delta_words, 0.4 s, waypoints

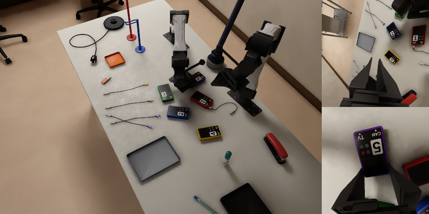R 145 1156 1031, 20 97 16, 60 1 -80, 65. L 208 864 760, -58 80 -15, 66 57 50, 18. Camera 1178, -1 80 60, 100 1 0

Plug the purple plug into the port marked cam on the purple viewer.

R left 7 up 73 near 12 tipnear 11 ccw 4 tipright 5 close 10 L left 59 down 36 near 14 tipnear 11 cw 25 tipright 8
